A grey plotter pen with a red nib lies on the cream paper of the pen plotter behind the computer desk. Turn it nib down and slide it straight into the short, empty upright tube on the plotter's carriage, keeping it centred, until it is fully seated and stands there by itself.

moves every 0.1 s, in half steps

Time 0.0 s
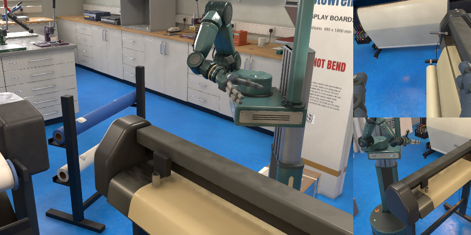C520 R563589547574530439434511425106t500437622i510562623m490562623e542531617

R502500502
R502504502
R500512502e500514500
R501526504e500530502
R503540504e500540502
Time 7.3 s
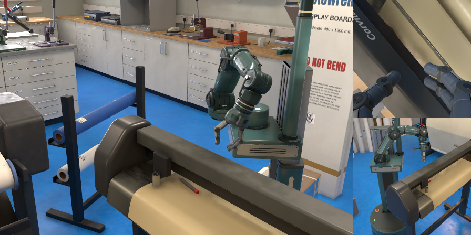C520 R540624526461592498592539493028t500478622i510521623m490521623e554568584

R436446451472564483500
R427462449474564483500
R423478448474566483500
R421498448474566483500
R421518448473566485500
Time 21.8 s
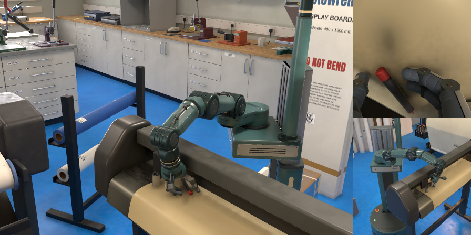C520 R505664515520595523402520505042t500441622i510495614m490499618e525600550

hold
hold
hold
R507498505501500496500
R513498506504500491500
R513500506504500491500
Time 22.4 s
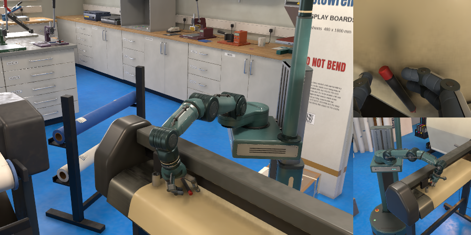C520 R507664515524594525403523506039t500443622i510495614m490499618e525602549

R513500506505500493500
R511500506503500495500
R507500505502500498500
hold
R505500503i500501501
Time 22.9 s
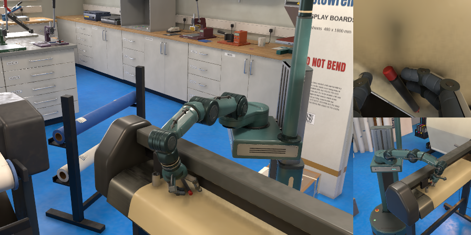C520 R508664515527592527404526506039t500443622i510495614m490499618e525605548

hold
Ri500502502
Ri500503503
R503502506i500504503
Ri500504503
Ri500505504
Ri500506504
R505504503i500507504
Ri500508505
hold
R503502504t500508501i500508505
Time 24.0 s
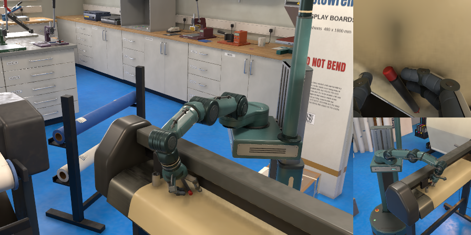C520 R508664515527592527404526506039t500443622i510495613m490499618e525605548

Rt500515503
Rt500515502
Rt500515501
Rt500515500
Rt500515499
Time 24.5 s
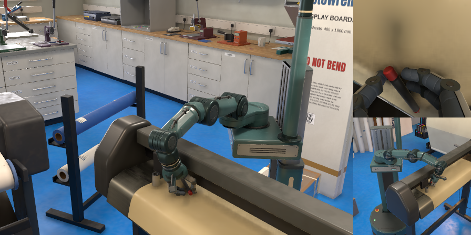C520 R508664515527592527404526506019t500464624i510495614m490499618e525605548

Rt500513499
Rt500513499
Rt500513498
R501506504502500500500t500513498i500507504
Rt500513498
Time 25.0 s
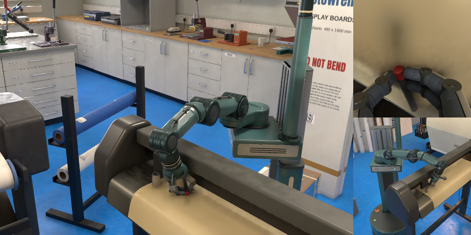C520 R508664515527592527404527506009t500475624i510497615m490500618e525606547

Rt500512498
Ri500505503m500498499
hold
R499500504500500500500
R501494504
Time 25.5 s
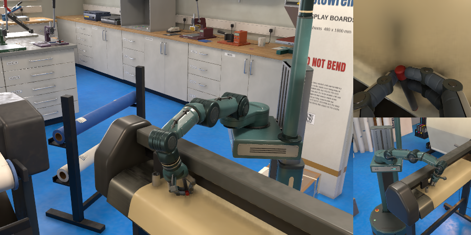C520 R509664515528592527404528506008t500478624i510499616m490501619e525606547

R502492500499496504500
R501494494498494509500t500509498i500501501
R500494490496492511500m500494497
R497492486494488513500t500509498m500492495
R496490480495484517500
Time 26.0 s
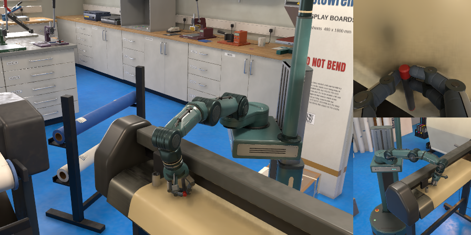C520 R507662512520594527402521499007t500480624i510503618m490502619e527604546

R495490474494482522500t500510498i500499500m500491495
R496488468492478524500t500510497
R496486468490476522500
R498490480493484516500
hold
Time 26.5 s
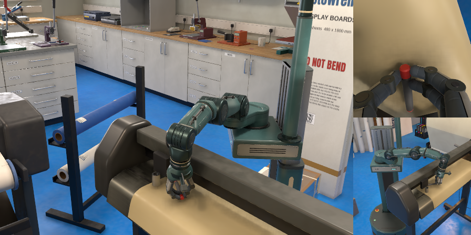C520 R505660504498598522402502481007t500481624i510504619m490501619e533603544

hold
R503498506
R503498504498498500500
R502494500496494501500
R503490493494490499500e502508500
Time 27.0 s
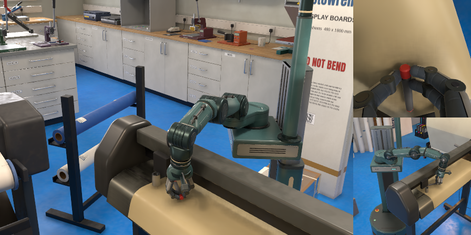C520 R505659503497598521402501479007t500481624i510504619m490501619e533602544

R502488487490486500500e500506500
R501484482486480501500
R500476480484476499500
R500470480482472499500
R501462482482468501500
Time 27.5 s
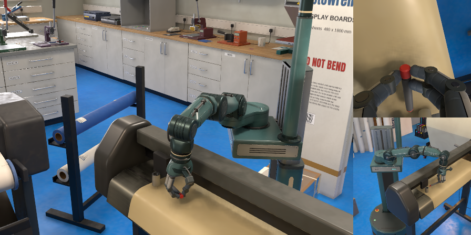C520 R504654497494600507408498460007t500481624i510504619m490501619e532600546

R501456485484466503500
R504450489488464502500
R507448493490464502500
R509446496493464503500
R511444502494464503500
